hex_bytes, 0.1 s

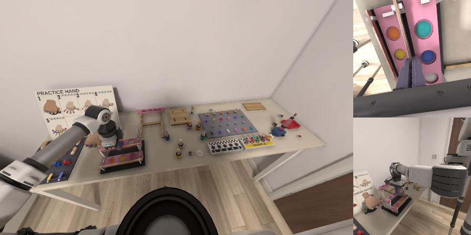R -292 528 317, 0 100 0, -21 0 98, 3. Base. Head -10 45. Camera 626, 0 71 71, 100 0 0

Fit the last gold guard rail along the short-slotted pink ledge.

800800819800800800FF7800800800800800
